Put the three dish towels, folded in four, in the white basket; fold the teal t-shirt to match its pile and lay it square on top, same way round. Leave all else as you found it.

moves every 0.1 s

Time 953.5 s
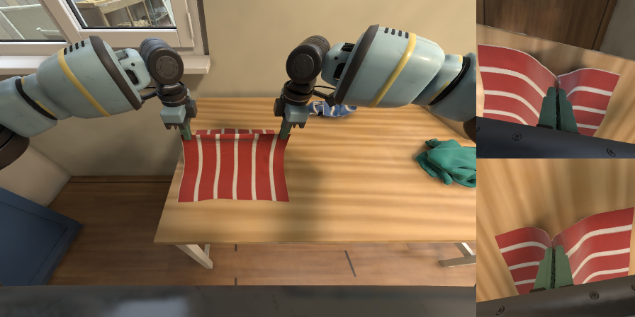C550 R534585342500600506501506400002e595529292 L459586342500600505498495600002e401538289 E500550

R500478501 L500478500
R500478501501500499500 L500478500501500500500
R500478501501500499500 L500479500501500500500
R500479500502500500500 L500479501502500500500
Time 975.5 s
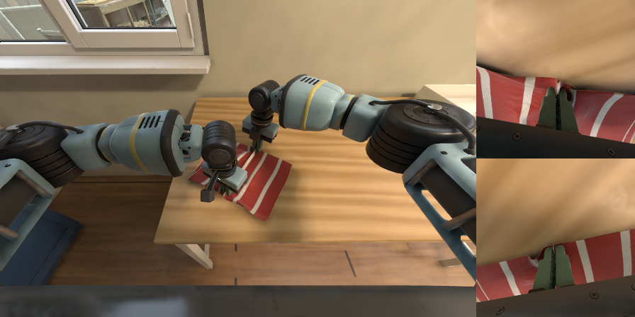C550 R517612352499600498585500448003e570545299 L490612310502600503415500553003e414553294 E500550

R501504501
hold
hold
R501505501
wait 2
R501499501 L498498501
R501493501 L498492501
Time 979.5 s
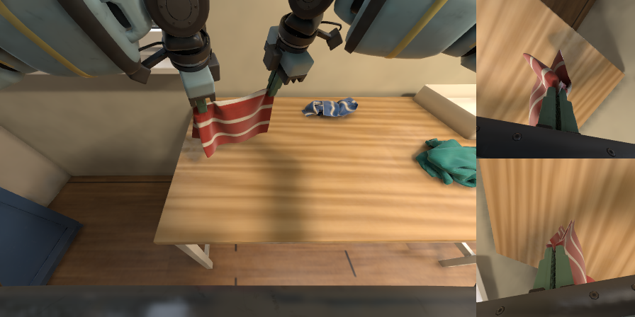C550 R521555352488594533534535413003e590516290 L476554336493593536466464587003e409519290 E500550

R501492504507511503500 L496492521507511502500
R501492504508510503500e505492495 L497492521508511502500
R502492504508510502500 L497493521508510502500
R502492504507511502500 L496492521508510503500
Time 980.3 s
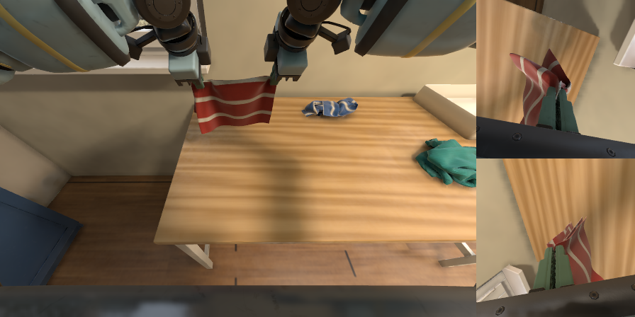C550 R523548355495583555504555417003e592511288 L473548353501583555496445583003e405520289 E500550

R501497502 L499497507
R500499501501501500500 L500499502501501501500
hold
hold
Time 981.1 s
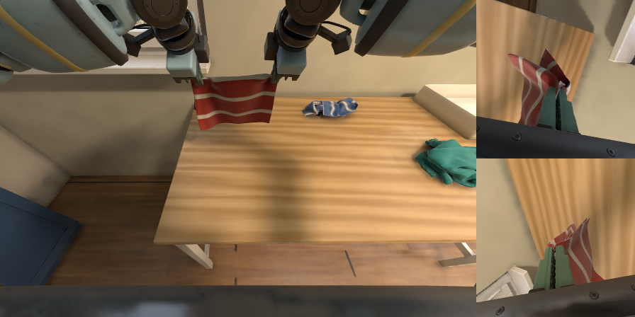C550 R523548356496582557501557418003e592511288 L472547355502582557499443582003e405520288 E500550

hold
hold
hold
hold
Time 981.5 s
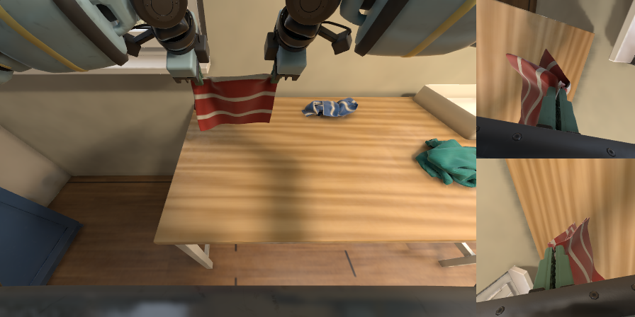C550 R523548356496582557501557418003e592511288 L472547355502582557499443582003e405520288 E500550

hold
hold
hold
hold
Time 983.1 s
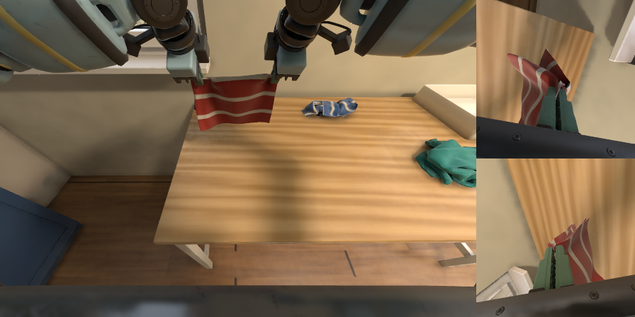C550 R523548356496582557501557418003e592511288 L472547355502582557499443582003e405520288 E500550

B500494500
B501493500
B501492500
R500500500 B500491500
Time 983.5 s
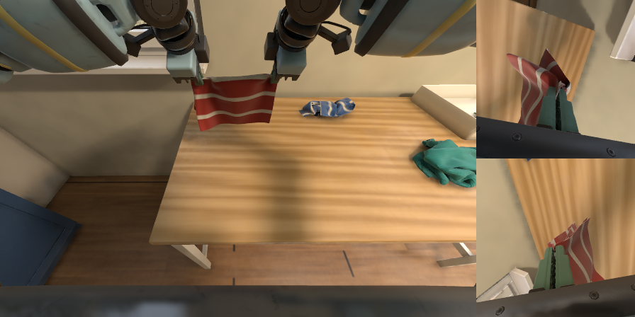C550 R523548356496582557501557418003e592511288 L472547355502582557499443582003e405520288 E500550

B500489500
B501488500
B501486500
B501485500
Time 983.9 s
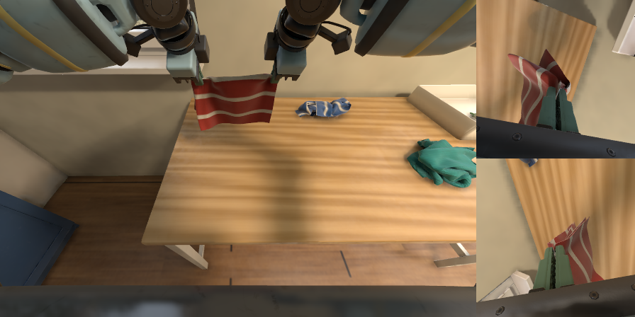C550 R523548356496582557501557418003e592511288 L472547355502582557499443582003e405520288 E500550

B501484500
B501483500
B500481500
B501480500
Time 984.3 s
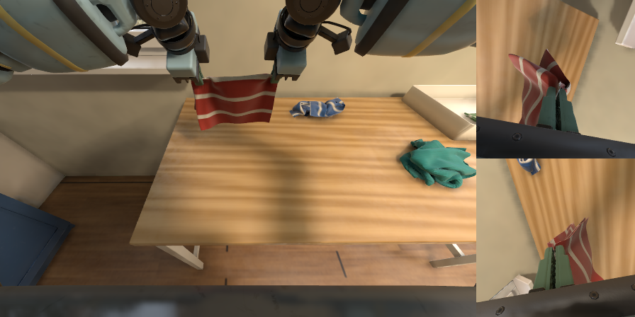C550 R523548356496582557501557418003e592511287 L472547355502582557499443582003e405520288 E500550

B501479500
B501478500
B501477500
B501475500
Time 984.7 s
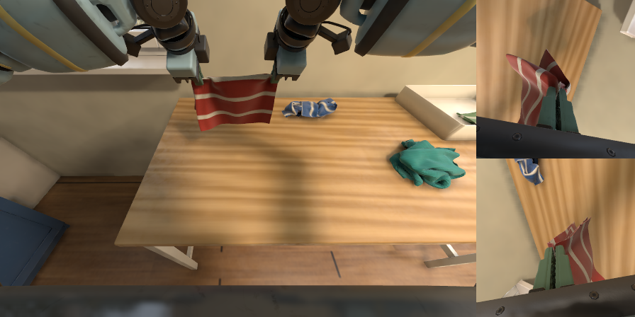C550 R523548356496582557501557418003e592511288 L472547355502582557499443582003e405520288 E500550

B501474500
B501473500
B502473500
B502472500
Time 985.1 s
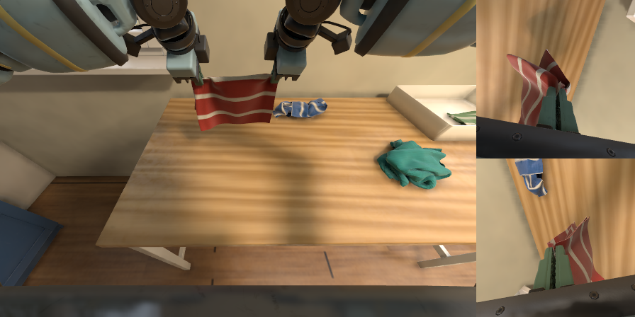C550 R523548356496582557501557418003e592511288 L472547355502582557499443582003e405520289 E500550

L500500501 B501470500
B501469500
B502468500
B502468500
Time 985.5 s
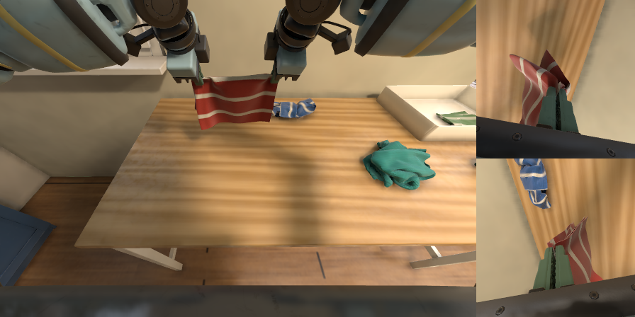C550 R523547356496582557501557418003e592511288 L472547355502582557499443582003e405520289 E500550

B502467500
B501466500
B501465500
B502465500
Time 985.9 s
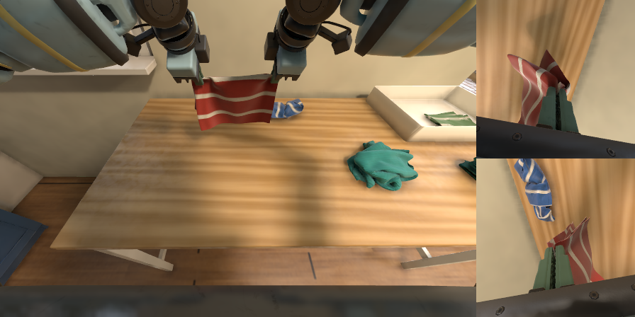C550 R523548356496582557501557418003e592511288 L472547355502582557499443582003e405520289 E500550

B502464500
B502463500
B502463500
B502462500
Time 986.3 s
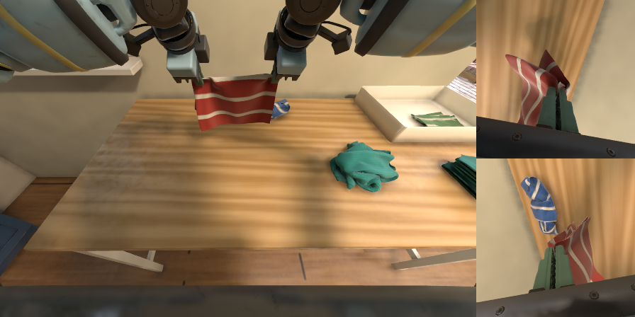C550 R523548356496582557501557418003e592511288 L472547355502582557499443582003e405520289 E500550

B502461500
B502461500
B502461500
B502461500
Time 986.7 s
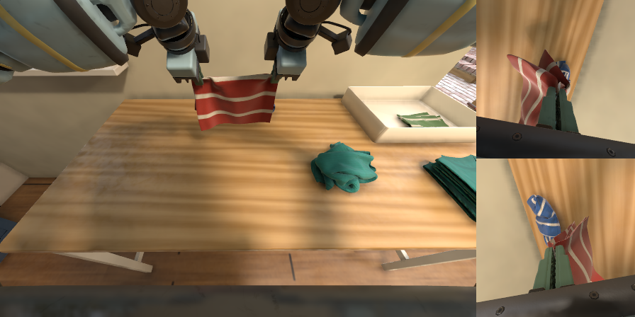C550 R523548356496582557501557418003e592511287 L472547355502582557499443582003e405520288 E500550

B502460500
B501460500
B501459500
B502459500
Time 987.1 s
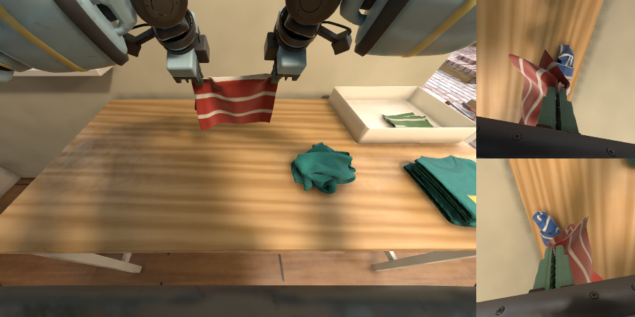C550 R523548356496582557501557418003e592511288 L472547355502582557499443582003e405520289 E500550

B502459500
B502459500
B502459500
B502459500
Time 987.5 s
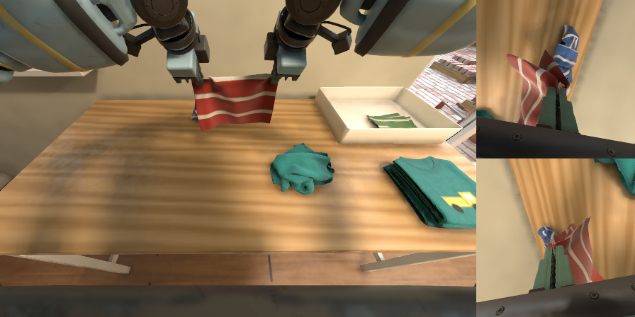C550 R523548356496582557501557418003e592511288 L472547355502582557499443582003e405520289 E500550

B502459500
B502459500
B502459500
B502460500
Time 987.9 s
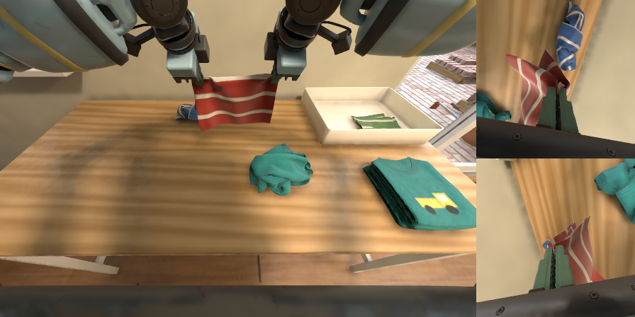C550 R523548356496582557501557418003e592511288 L472547355502582557499443582003e405520288 E500550

B502460500
B502460500
B502460500
B502460500
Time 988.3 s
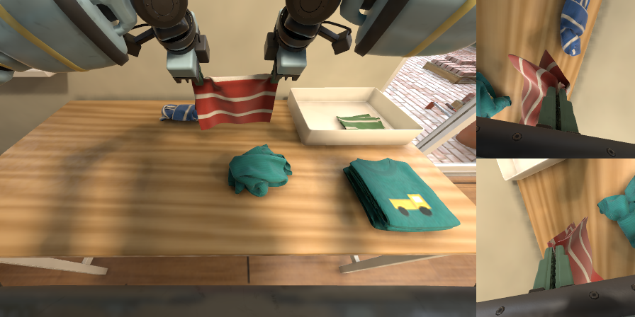C550 R523548356496582557501557418003e592511288 L472547355502582557499443582003e405520288 E500550

B502461500
B502462500
B502462500
B502462500
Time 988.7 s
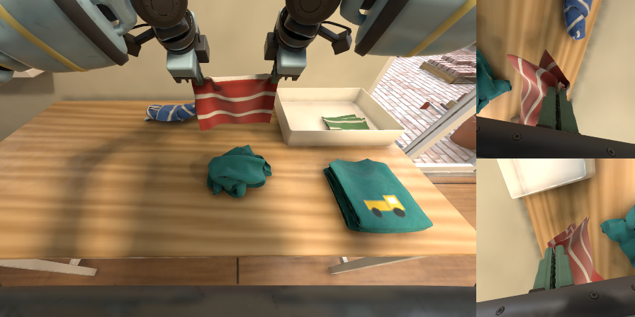C550 R523548356496582557501557418003e592511288 L472547355502582557499443582003e405520288 E500550

B502463500
B502464500
B502464500
B501465500
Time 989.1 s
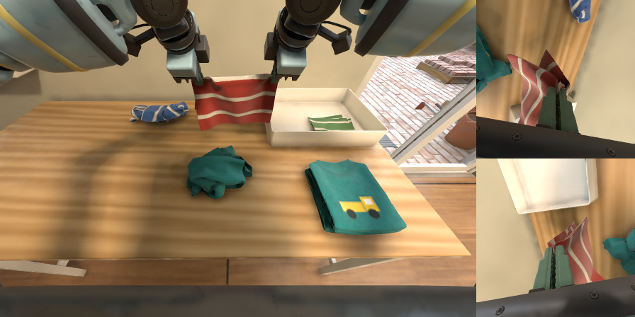C550 R523548356496582557501557418003e594511288 L472547355502582557499443582003e407520289 E500550

B501466500
B502466500
B502467500
B502468500
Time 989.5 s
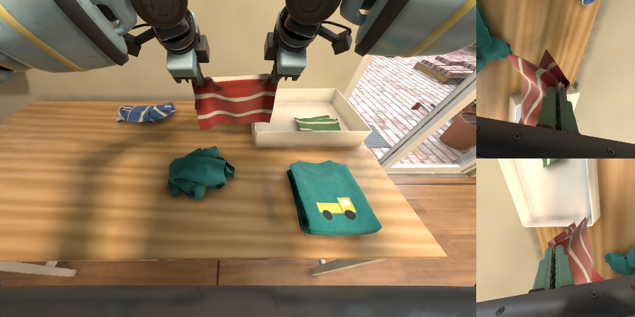C550 R523548356496582557501557418003e592511287 L472547355502582557499443582003e405520288 E500550

B501469500
B501470500
B501471500
B502472500
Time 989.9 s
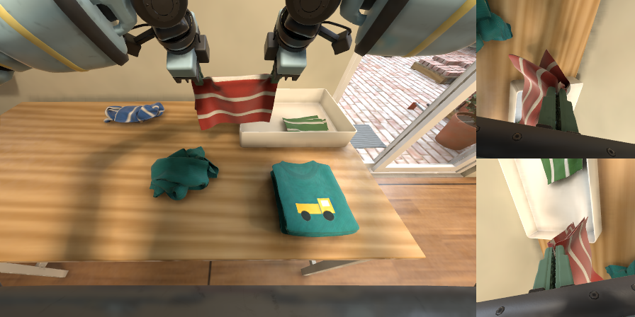C550 R523548356496582557501557418003e592511288 L472547355502582557499443582003e405520289 E500550

B502473500
L500500500 B501474500
B501475500
B501476500
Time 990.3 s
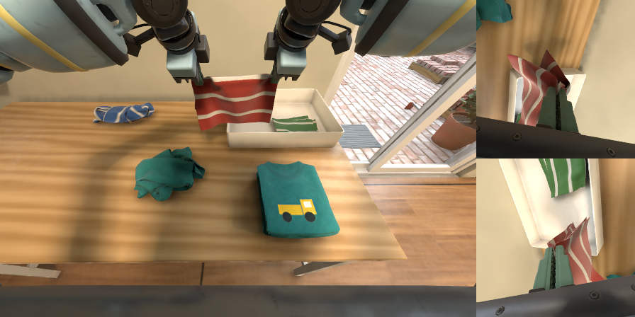C550 R523548356496582557501557418003e592511288 L472547355502582557499443582003e405520289 E500550

B501478500
B501479500
B501480500
B501481500
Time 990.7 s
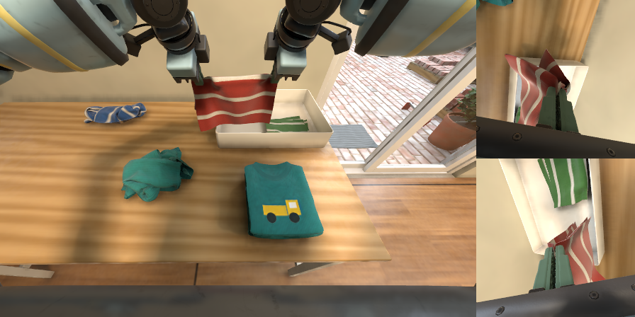C550 R523548356496582557501557418003e592511288 L472547355502582557499443582003e405520288 E500550

B501482500
B501483500
B501484500
B500486500
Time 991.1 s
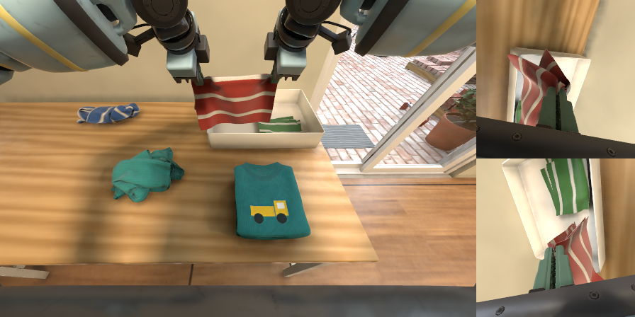C550 R523548356496582557501557418003e592511288 L472547355502582557499443582003e405520288 E500550

B500487500
B501489500
B501490500
B500491500
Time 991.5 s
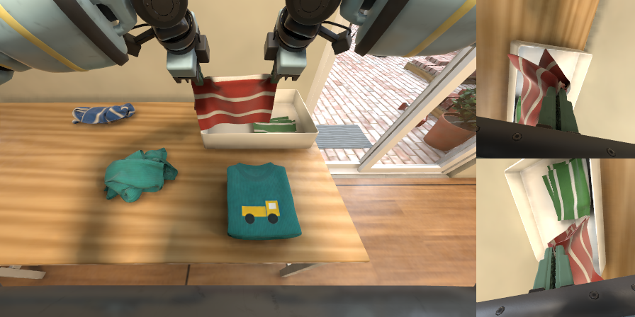C550 R523548356496582557501557418003e592511288 L472547355502582557499443582003e405520288 E500550

B500493500
B500494500
B500495500
B501497500
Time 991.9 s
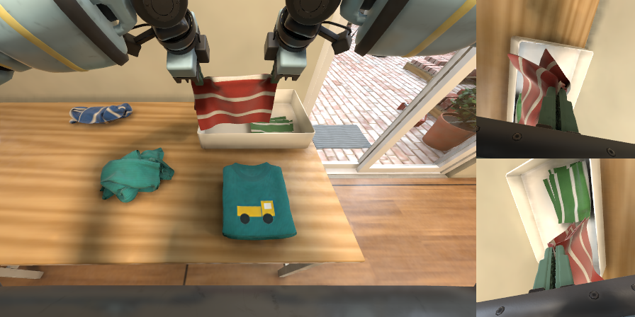C550 R523548356496582557501557418003e592511288 L472547355502582557499443582003e406520289 E500550

B501498500
hold
hold
hold
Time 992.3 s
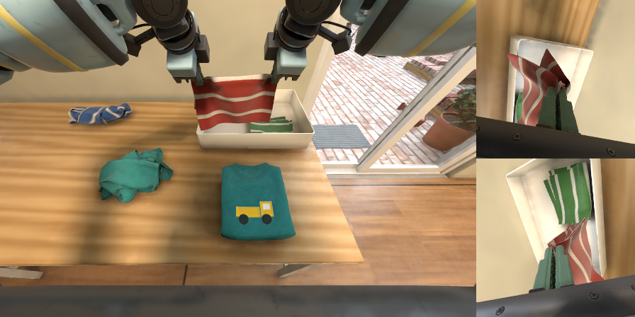C550 R523548356496582557501557418003e592511287 L472547355502582557499443582003e405520288 E500550

hold
hold
hold
hold
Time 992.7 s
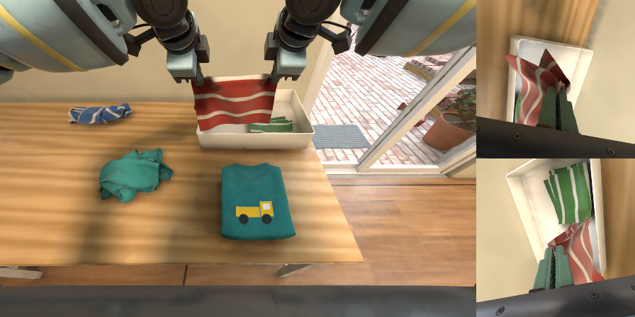C550 R523548356496582557501557418003e592511288 L472547355502582557499443582003e405520288 E500550

hold
hold
hold
hold
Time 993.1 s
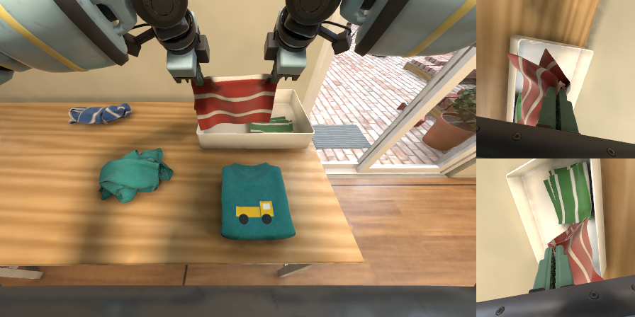C550 R523548356496582557501557418003e592511288 L472547355502582557499443582003e405520289 E500550

hold
hold
hold
hold
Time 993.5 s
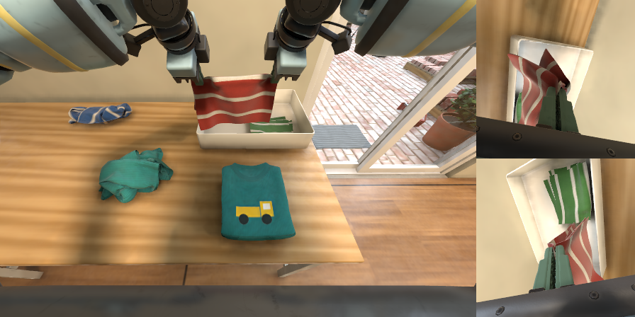C550 R523548356496582557501557418003e592511288 L472547355502582557499443582003e405520289 E500550

hold
hold
hold
hold
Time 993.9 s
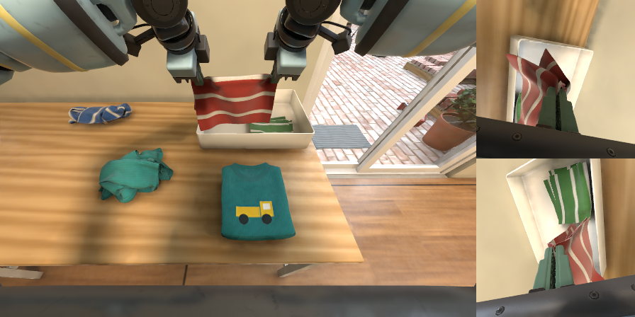C550 R523548356496582557501557418003e592511288 L472547355502582557499443582003e405520289 E500550

R500501509502500500500 L500501509502500500500
R500503519503500500500 L500503518503500500500
R500504526505500500500 L500505525505500500500
R500504529507500500500 L501504530507500500500
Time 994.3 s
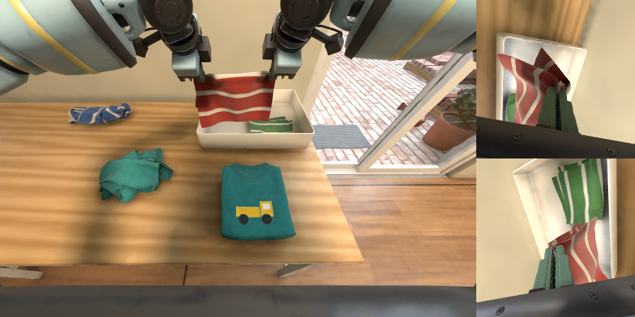C550 R523549364496579561502561421003e590513289 L472549363502579562499438579003e407522290 E500550

R501504531507500500500 L501504532507500500500
R501504533507500501500e490507506 L501504533507500500500
R500504534508500501500 L500505534507501500500
R500504534508500500500 L500505533507501500500e510505504
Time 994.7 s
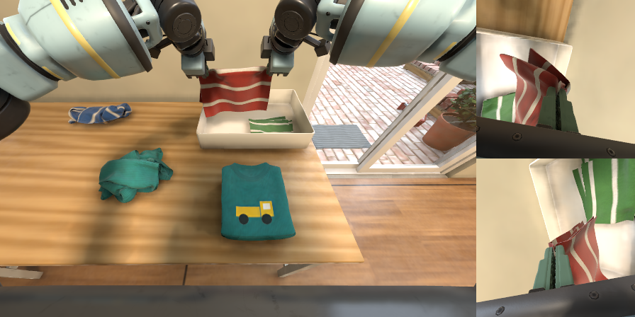C550 R523550377495573568501568427003e585516292 L472550376502573568499432573003e412525292 E500550

R500505533507500500500 L500504533508500500500
R500505532507500500500 L501504532508500500500
R501507530507500500500 L501507530507500500500
R500507528507500500500 L501507527506500499500
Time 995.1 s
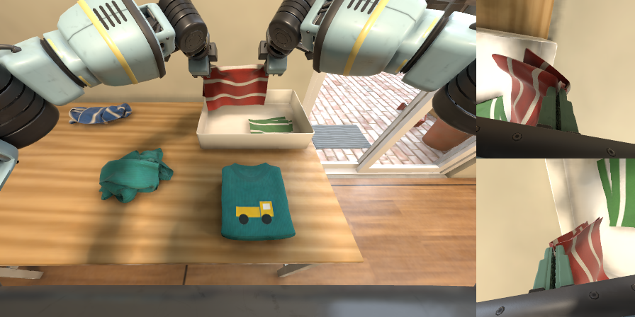C550 R523554393495565576501576435003e579521295 L472554392502565576499424565003e418529295 E500550

R500509524506500500500 L501509524505500499500
R499510521505500501500 L500510522505500500500
R500511519505500501500 L500512519505500500500
R500512518504500500500 L500512518505500500500
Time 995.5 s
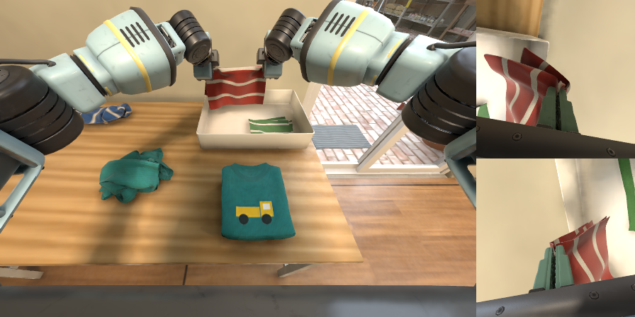C550 R523558402495560580501580440003e573527297 L472559401502560580499420560003e423533296 E500550

R500512518504500500500 L500512518504500500500
R500512518504500500500 L500512518504500500500
R500512517505500500500 L501512517504500500500
R500513515505500500500 L500513515504500500500
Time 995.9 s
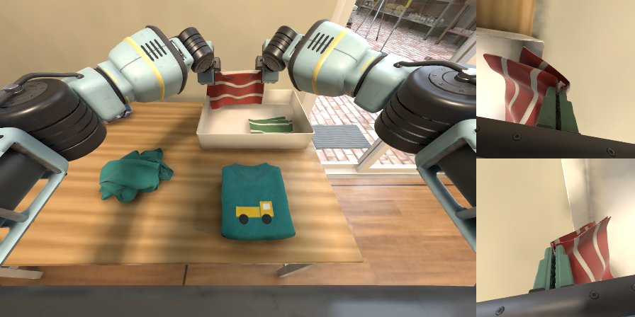C550 R522563409495555583501583445003e567533299 L472563408502556583499417556003e430538297 E500550

R500514510 L500514510503500500500
R500515505 L500515505502500500500
R500515500 L500515500
R500514496e505501500 L500514496499500500500e495502500
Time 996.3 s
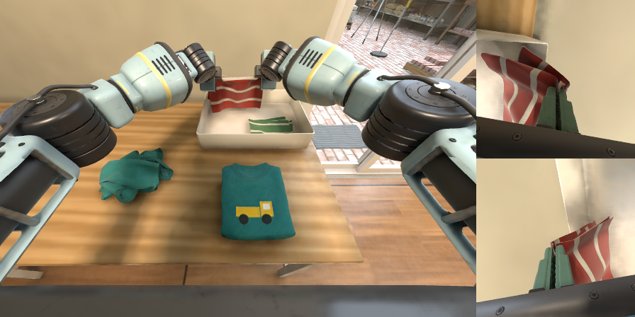C550 R522570411495553584501585447003e564537299 L472571410502553585499415553003e432542298 E500550

R500512491498500500500 L500513491497500500500
R500511487495500500500 L499511487496500500500
R500511485494500500500 L500510485495500500500
R500511485495500500500 L499511484495500500500
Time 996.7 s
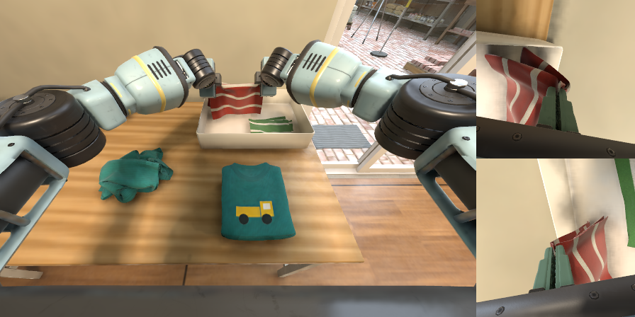C550 R522575406495559581501581441003e569536299 L472575405502559581499419559003e427542297 E500550

R500511485495500500500 L500511484494500500500
R501512485494500500500 L500512485494500500500
R500513485493500500500 L501513486493500500500
R500513486493500500500 L500514486493500500500
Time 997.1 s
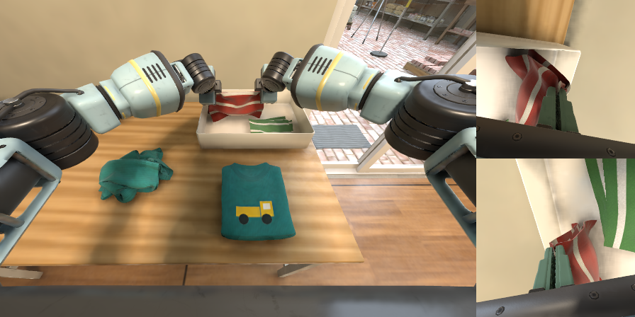C550 R523580399495566575501575434003e573536298 L472580398502566575498425566003e423542297 E500550

R500513486493500500500 L499513486493500500500
R500513486493500500500 L500513485493500500500
R500513486493500500500 L500512486493500501500
R501514486492500500500 L500513486493500500500
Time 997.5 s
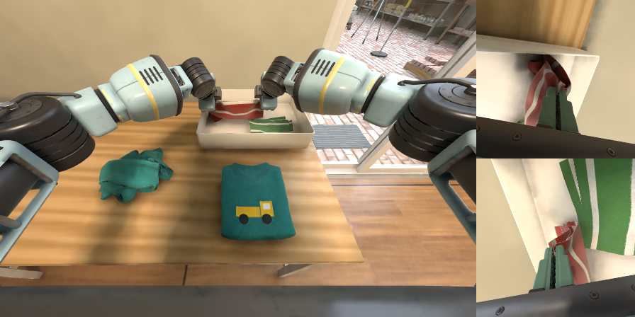C550 R523586393495574568501568426003e575537298 L472586392502574568499432574003e421544296 E500550

R501514486491500500500 L500514486492500500500
R499514486491500500500 L500515486491500500500
R499514486491500500500 L500514486491500500500
R500515486491500500500e499499500 L500514486491500500500
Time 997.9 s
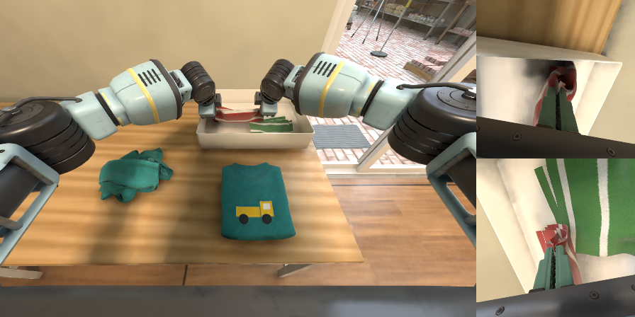C550 R523592387495582557501557418003e576539298 L472593386502582558498442582003e420545296 E500550

R501515485491500500500 L500514486491500500500
R500513485491500500500 L500514485491500500500
R500514485491500500500 L500514485490500500500
R500513486491500500500 L500513486491500500500
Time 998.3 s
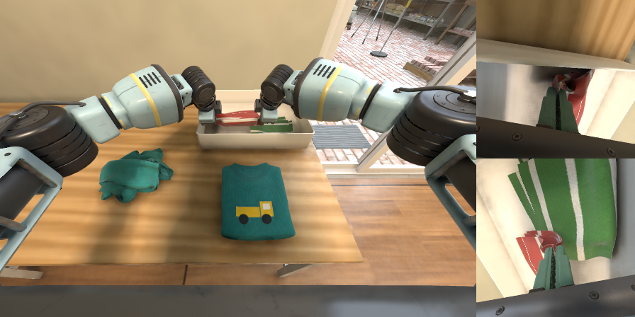C550 R523599380495589546501546411003e576540298 L472599379503589546498454589003e421547296 E500550

R501513485491500499500 L500513485491500500500
R500512485492500500500 L500512484492500500500
R499511485493500500500 L500510485493500500500
R500510486494500500500 L500510486494500500500e498501500
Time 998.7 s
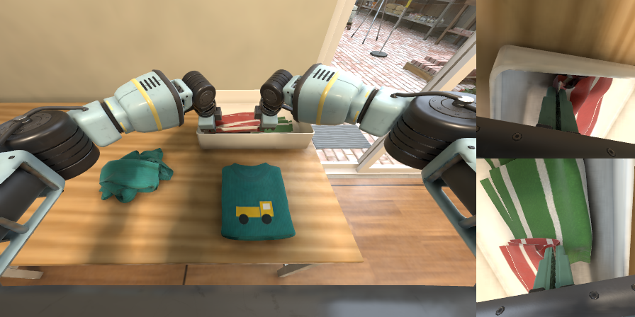C550 R523604374496593536502536407003e576542298 L473604373503593536498464593003e420549296 E500550

R501507488 L500508488e494498499
R501505490 L500505490e493500499
R500502494 L500502494
hold
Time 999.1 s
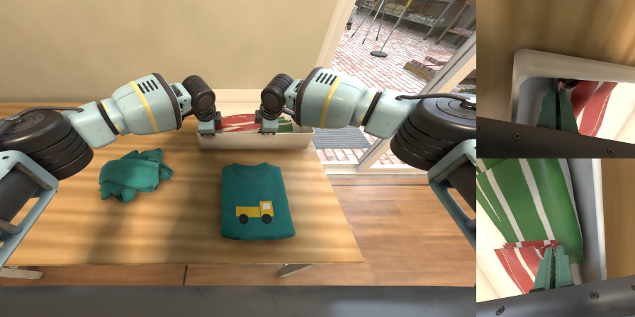C550 R523605370496594534502534406003e579542298 L473605369503594534498466594003e418549295 E500550

hold
hold
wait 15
R500500500500500500523 L500499500500500500523
R500499500
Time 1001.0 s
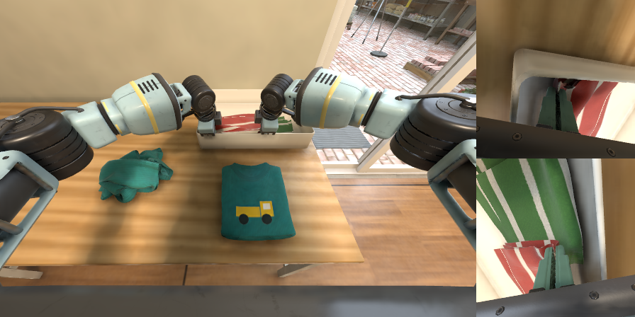C550 R523605370496594534502534406003e579542298 L473605369503594534498466594009e418549295 E500550

hold
R500498500 L500498499
R501493497 L499493497
R501486493 L499486493
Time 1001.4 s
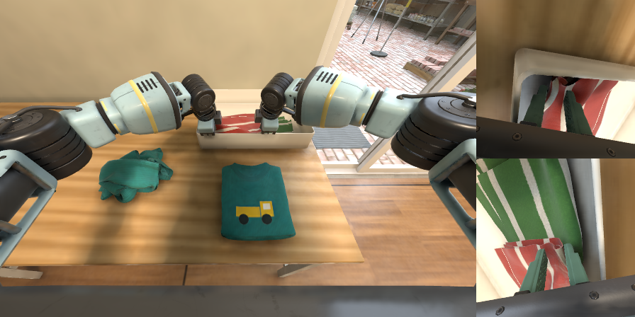C550 R523604370496594534502534406026e580541297 L473604369503594534498466594026e417548295 E500550

R501481491 L499481490
R500478489 L499478489
R501472489e508481497 L499473489
R502470489 L499470489
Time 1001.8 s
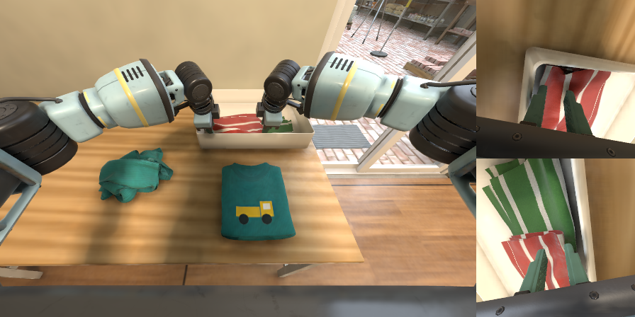C550 R524594365496594534502535406026e584535296 L473594364503594535498466594026e413544294 E500550

R501480493 L499481493
L500494498
hold
hold
